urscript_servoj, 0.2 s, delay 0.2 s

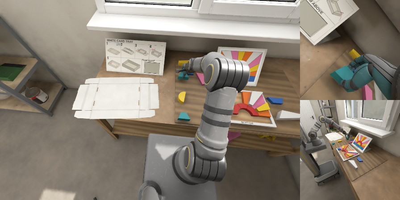R joints 4 39 3 95 -3 9 1, 605 -2 57, 0 0 -100, 100 -1 0, 35, tips 13 15 104, 18 62 105, 4 63 105. Torso joints 475. Base. Camera 7 165 692, 51 5 -86, 10 -100 0
servoj([0.0765, 0.6888, 0.0545, 1.6536, -0.0590, 0.1518, 0.0157])
rq_move(145)
set_thumb([0.013, 0.015, 0.104])
set_index([0.018, 0.062, 0.105])
set_middle([0.004, 0.063, 0.105])
set_torso([0.475])
set_base([0.000, 0.000, 0.0000])

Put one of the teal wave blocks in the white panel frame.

servoj([0.4921, 0.4542, 0.3303, 1.9089, -0.0088, 0.1654, -0.2251])
rq_move(192)
set_thumb([0.014, 0.027, 0.102])
set_index([0.017, 0.055, 0.103])
set_middle([0.004, 0.058, 0.104])
